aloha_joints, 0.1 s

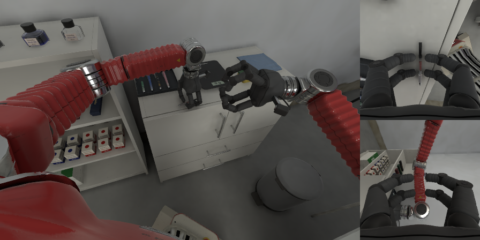R joints 59 20 -53 85 137 -71 -73, 443 93 1030, -49 87 0, 0 0 100, 20, tips 18 -19 130, 18 17 130, -18 18 130, -18 -18 130. L joints 69 38 -67 85 -111 94 -83, 579 238 797, 0 0 -100, -57 -82 0, 16, tips 18 16 131, 18 -16 131, -18 -16 131, -18 16 130. Torso joints 376. Camera 113 36 1294, 56 30 -77, 47 -88 0
[1.212, 0.659, -1.174, 1.481, -1.937, 1.636, -1.441, 0.13, 0.018, 0.016, 0.131, 0.018, -0.016, 0.131, -0.018, -0.016, 0.131, -0.018, 0.016, 0.130, 1.038, 0.341, -0.930, 1.490, 2.396, -1.243, -1.272, 0.16, 0.018, -0.019, 0.130, 0.018, 0.017, 0.130, -0.018, 0.018, 0.130, -0.018, -0.018, 0.130, 0.376]

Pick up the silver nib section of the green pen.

[1.211, 0.658, -1.176, 1.478, -1.937, 1.636, -1.442, 0.07, 0.018, 0.011, 0.131, 0.018, -0.012, 0.131, -0.018, -0.012, 0.131, -0.018, 0.012, 0.130, 1.038, 0.340, -0.930, 1.489, 2.397, -1.244, -1.272, 0.16, 0.018, -0.019, 0.131, 0.018, 0.018, 0.131, -0.018, 0.018, 0.130, -0.018, -0.018, 0.131, 0.376]
